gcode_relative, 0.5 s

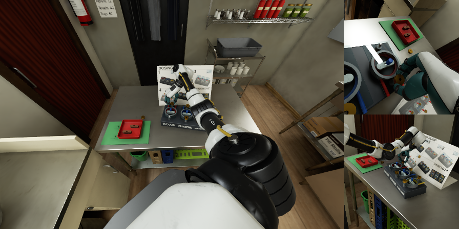R 501 -431 106, 0 0 -100, 24 97 0, 18, tips 16 30 124, 24 63 125, 6 63 125, -10 40 63, -21 40 57. Base. Head -40 50. Camera 52 -55 682, 49 -41 -77, -64 -77 0

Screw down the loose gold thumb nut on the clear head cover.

G91 G1 X-1.8 Y0.9 Z0.0 A-0.3 B-0.1 C-45.6 S2.8
M100 (thumb) 0.1 1.5 0.2
M100 (index) -0.1 -1.9 0.0
M100 (middle) 0.4 -1.1 0.0
M100 (ring) 0.1 -0.1 -3.9
M100 (little) -0.8 1.6 -2.7
